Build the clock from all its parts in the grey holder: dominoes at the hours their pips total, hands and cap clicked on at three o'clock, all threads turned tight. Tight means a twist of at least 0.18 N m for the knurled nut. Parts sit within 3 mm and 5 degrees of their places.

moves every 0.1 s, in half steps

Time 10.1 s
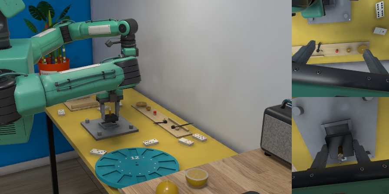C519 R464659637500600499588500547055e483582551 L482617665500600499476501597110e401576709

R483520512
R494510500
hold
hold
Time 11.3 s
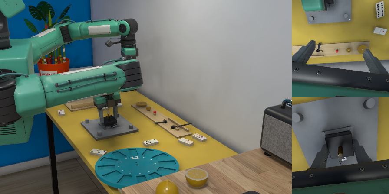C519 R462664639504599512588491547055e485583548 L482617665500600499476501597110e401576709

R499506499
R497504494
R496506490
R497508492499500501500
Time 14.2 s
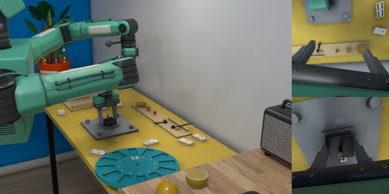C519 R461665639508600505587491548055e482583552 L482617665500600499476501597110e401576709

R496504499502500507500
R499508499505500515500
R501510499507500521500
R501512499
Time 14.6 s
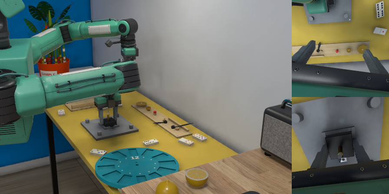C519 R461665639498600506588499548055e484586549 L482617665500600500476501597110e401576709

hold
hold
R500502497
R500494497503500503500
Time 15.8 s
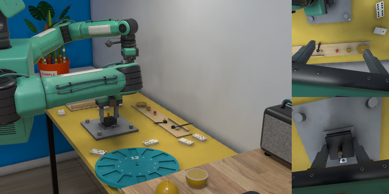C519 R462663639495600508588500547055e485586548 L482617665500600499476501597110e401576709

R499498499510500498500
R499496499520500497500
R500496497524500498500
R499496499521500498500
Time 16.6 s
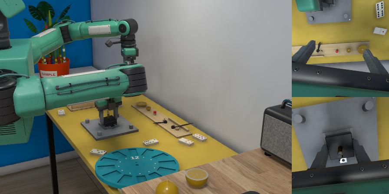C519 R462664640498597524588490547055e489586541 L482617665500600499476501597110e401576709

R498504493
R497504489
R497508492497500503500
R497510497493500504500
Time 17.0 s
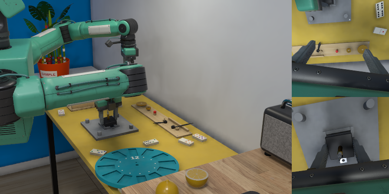C519 R461664639497597523588492547055e489586541 L482617665500600500476501597110e401576709

R499516499485500505500
R500518500482500505500
R500516500487500504500
hold
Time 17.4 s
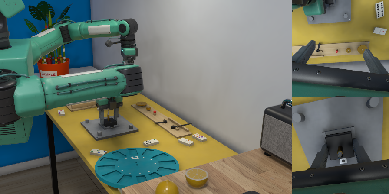C519 R461665639494599512588500547055e486587546 L482617665500600499476501597110e401576709

hold
hold
R500502497
R499494499
R499486499
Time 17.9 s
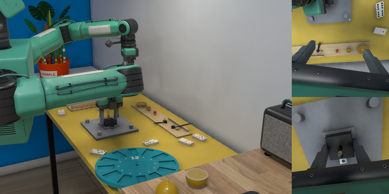C519 R462665639494599512588500547055e486587546 L482617665500600499476501597110e401576709

R497480497
hold
R499496499
hold
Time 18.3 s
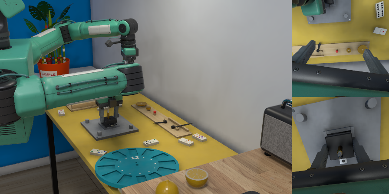C519 R461663639494599513588499547055e487586545 L482617665500600499476501597110e401576709

hold
hold
R500498497501500490500
R501498496502500480500
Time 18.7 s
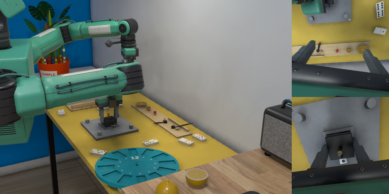C519 R462663639498599513588495547055e486585546 L482617665500600499476501597110e401576709

R500498497504500484500
R500500497
R500504497500500500500
R499508496
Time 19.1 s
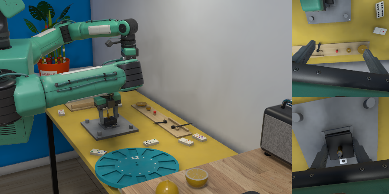C519 R462664639503599514588491547055e486583547 L482617665500600499476501597110e401576709

R493506499
R492502500
R494502500500500503500
R496504499502500507500
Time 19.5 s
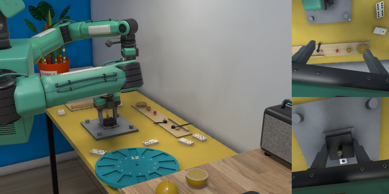C519 R461665639502599514588492547055e485584547 L482617665500600499476501597110e401576709

R499508499505500515500
R500508497507500521500
R500510497
R500512497
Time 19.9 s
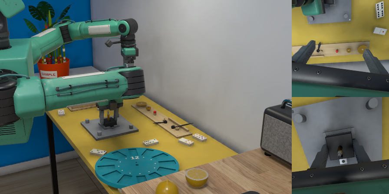C519 R461665639492598517588499547055e488588543 L482617665500600500476501597110e401576709

R500512497501500501500
hold
hold
R500500497
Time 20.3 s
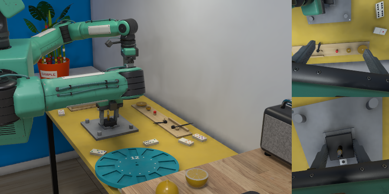C519 R461665640491598517588500547055e488589543 L482617665500600499476501597110e401576709

R500492497
R500484497
R497480497
hold
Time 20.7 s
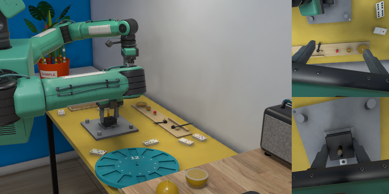C519 R461663639491598518588500547055e488588543 L482617665500600499476501597110e401576709

R499496499
hold
R500500497
hold
hold
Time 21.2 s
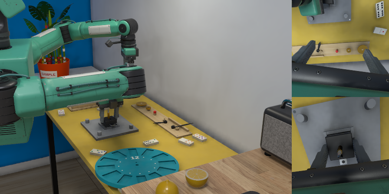C519 R462663639491598518588500547055e488588543 L482617665500600499476501597110e401576709

hold
R499494499501486501500
R499492499503472503500
R499492499504466501500
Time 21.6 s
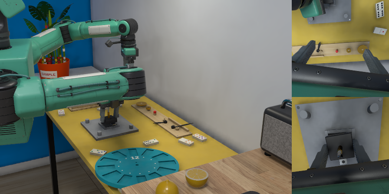C519 R461662639487598517581500558055e488589542 L482617665500600499476501597110e401576709

R497494497503466500500
R499494499501466501500
R499496499501464501500
R497498497501464501500
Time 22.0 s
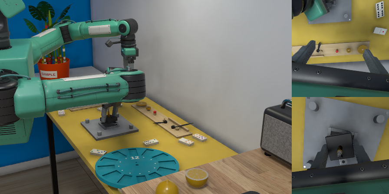C519 R461662639482597514563500578055e488591542 L482617665500600499476501597110e401576709

R497498497501464501500
R499496499501464501500
R499496499501464501500
R500496497501464501500
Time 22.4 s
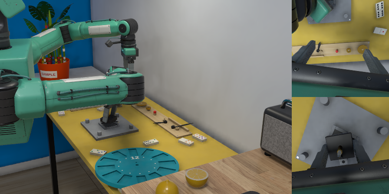C519 R461662639478597510540500591055e487593544 L482617665500600499476501597110e401576709

R499498496500464503500
R499498496500464503500
R497500497500464500500
R499498499501466499500
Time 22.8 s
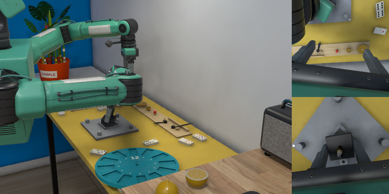C519 R461662639475597503515500599055e486595546 L482617665500600499476501597110e401576709

R499498499501464499500
R499498496500464500500
R497500497500464500500
R499500499500464500500
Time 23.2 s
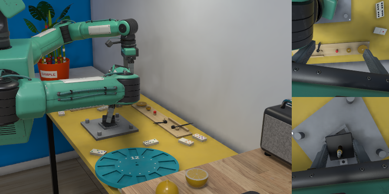C519 R461662639475597498491500600055e484595549 L482617665500600499476501597110e401576709

R500500497500464500500
R500502497501466499500
R499502496501466499500
R499504496500466500500
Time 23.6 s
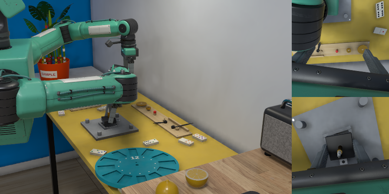C519 R461663639477597490463500593055e481596552 L482617665500600499476501597110e401576709

R500504497500470500500
R499502499500482500500
hold
hold
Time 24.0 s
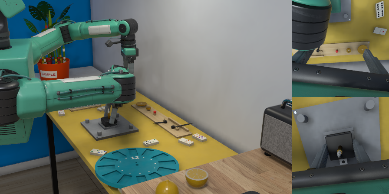C519 R461664639478597487452500588055e480596554 L482617665500600499476501597110e401576709

hold
R501500499514502494500
R500502500525502491500
R500502497520500494500
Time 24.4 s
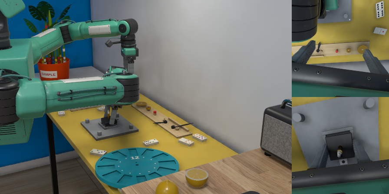C519 R462664639482598498453493588055e483596550 L482617665500600499476501597110e401576709

R497504497
R496504496
R496502493
R498502490499500501500
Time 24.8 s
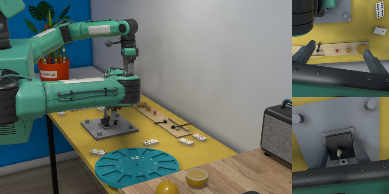C519 R461665638482598499453492588055e484596548 L482617665500600499476501597110e401576709

R500504494494500503500
R500508497485502505500
R500510500479502505500
R499506499485500505500
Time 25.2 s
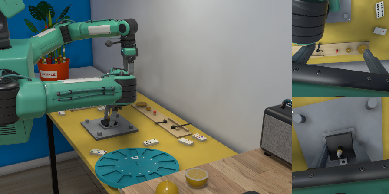C519 R461666639479597490453499588055e481597553 L482617665500600499476501597110e401576709

hold
hold
hold
R500496497500500500500
R500488497
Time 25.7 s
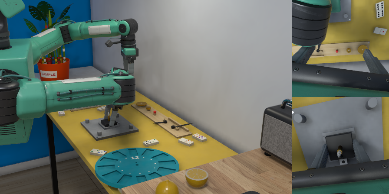C519 R461666639478597488453501588055e480598554 L482617665500600499476501597110e401576709

R500482497
R499480499
hold
R497496497
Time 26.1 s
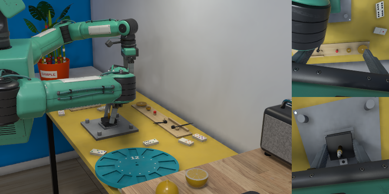C519 R461663639478597488453500588055e480596554 L482617665500600499476501597110e401576709

hold
hold
R499498499
hold
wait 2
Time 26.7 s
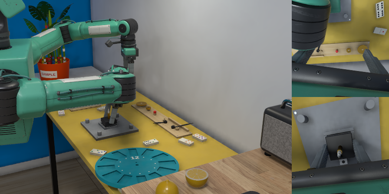C519 R461664639478597488453500588055e480596554 L482617665500600499476501597110e401576709

R500500497497500486500
R501502496494500475500
R500502497494498480500
R499504499
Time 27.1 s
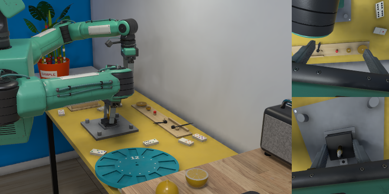C519 R461664639490598484453509588055e478593557 L482617665500600499476501597110e401576709

R496504499
R493502499
R493502499501500501500
R496504499503500506500
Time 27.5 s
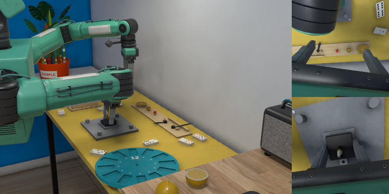C519 R461665639489598485453509588055e478594557 L482617665500600499476501597110e401576709

R499506499505500515500
R500508497507500521500
R500506497505500515500
hold
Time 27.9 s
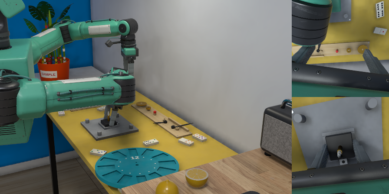C519 R461666639478597487452500588055e480598554 L482617665500600500476501597110e401576709

R500504497
hold
R500502497
R500496497
R500488497
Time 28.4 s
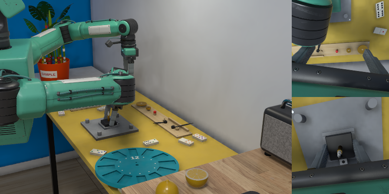C519 R461666639478597487452500588055e480598555 L482617665500600499476501597110e401576709

R500482497
R500480497
hold
R497496497
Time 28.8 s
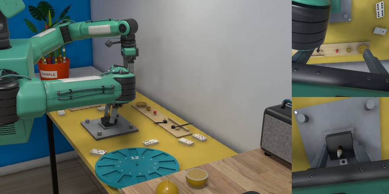C519 R461663639478597488453500588055e480596554 L482617665500600499476501597110e401576709

R497500497
hold
hold
R500500500514502497500
R500500500525502491500
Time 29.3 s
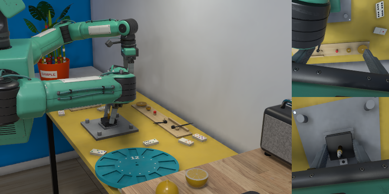C519 R461664639479597491453498588055e481596553 L482617665500600499476501597110e401576709

R501502499520500494500
R499504499
R496504496e500498500
R494502492
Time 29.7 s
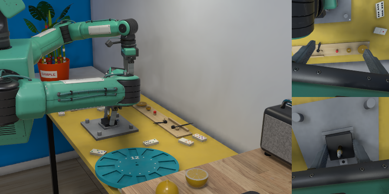C519 R461665639481598499453491588055e484596549 L482617665500600500476501597110e401576709

R497502492497500500500
R499504496493500502500
R499508499485500505500
R500508500480500506500
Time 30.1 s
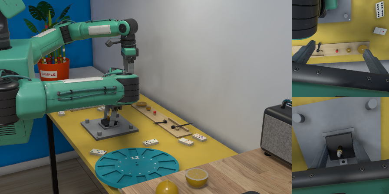C519 R461666639480598494453496588055e482596551 L482617665500600500476501597110e401576709

R500506500485500505500
hold
hold
hold
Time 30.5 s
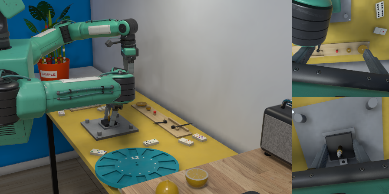C519 R461666639478597487453501588055e479597555 L482617665500600500476501597110e401576709

R499496499
R499488499
R500482497
R500480497
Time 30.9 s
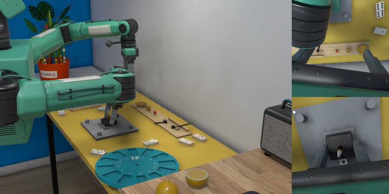C519 R461664639478597487453501588055e480596554 L482617665500600499476501597110e401576709

hold
hold
R497500497
hold
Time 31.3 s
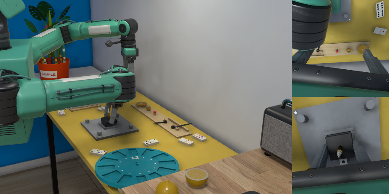C519 R461664639478597487453501588055e480595554 L482617665500600499476501597110e401576709

hold
R500498497
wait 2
R500500497497502486500
R501500496494502475500
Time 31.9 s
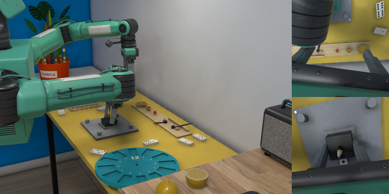C519 R462664639484598486454505588055e480594555 L482617665500600499476501597110e401576709

R500502497495500479500
R499504499
R496504499
R493502499
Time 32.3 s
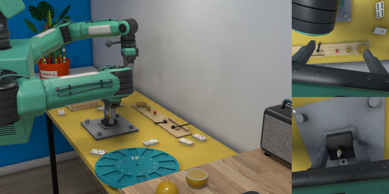C519 R461665639490598484454509588055e478592557 L482617665500600499476501597110e401576709

R493502499501500504500
R496504499503500508500
R500506497505500515500
R500508497506500520500
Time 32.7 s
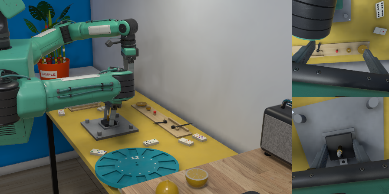C519 R461666639484598486453505588055e479595556 L482617665500600499476501597110e401576709

R500504497505500515500
hold
R500504497
hold
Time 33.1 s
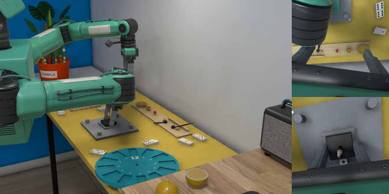C519 R461666639478597487453501588055e480597555 L482617665500600499476501597110e401576709

R500502497
R500496497
R500488497
R500480497
R499480499
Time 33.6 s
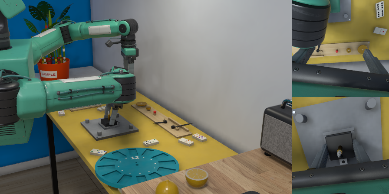C519 R461665639477597488453500588055e480596554 L482617665500600499476501597110e401576709

hold
hold
R500500497
hold
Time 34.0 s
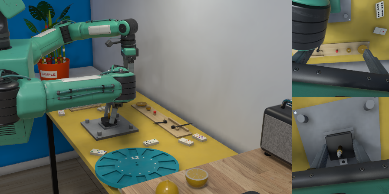C519 R461663639478597488453500588055e480595554 L482617665500600499476501597110e401576709

hold
hold
R499500499513500496500
R499500499524500492500
